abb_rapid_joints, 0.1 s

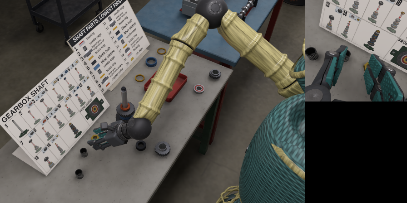R joints 118 -3 65 107 54 59 106, 679 323 110, 70 29 -65, 39 -92 0, 46. Torso joints 501. Base. Camera 48 746 1223, 41 -49 -77, -77 -64 0
MoveAbsJ [118.0,-2.8,64.5,107.1,54.0,59.0,106.4], vmax, fine, tool0;
g_MoveTo 45.6;
Set_torso [500.9];
Set_base [0.0,0.0,0.0];

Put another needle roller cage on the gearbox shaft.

MoveAbsJ [115.7,-6.2,63.7,100.7,54.0,58.2,105.5], vmax, fine, tool0;
Set_torso [501.7];
Set_base [0.0,0.1,0.0];
